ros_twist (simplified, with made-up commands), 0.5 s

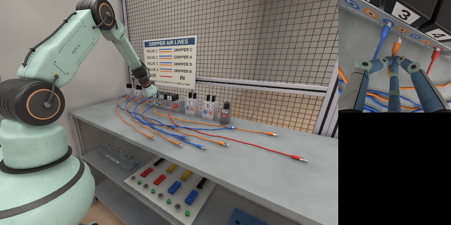R 617 121 61, 45 -8 -89, -11 -99 4, 0, tips 0 -13 145, 6 -1 149, -4 1 148. Base. Camera -121 -554 366, 74 58 -34, 61 -79 -2

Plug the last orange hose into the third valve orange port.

twist: {linear: {x: 0.002, y: -0.001, z: 0.000}, angular: {x: 0.00, y: 0.00, z: 0.00}}
gripper: {position: 0.011}
thumb: {thumb_x: 0.000, thumb_y: 0.000, thumb_z: 0.000}
index: {index_x: 0.000, index_y: 0.000, index_z: 0.000}
middle: {middle_x: 0.000, middle_y: 0.000, middle_z: 0.000}
cmd_vel: {linear: {x: 0.000, y: 0.000}, angular: {z: 0.000}}
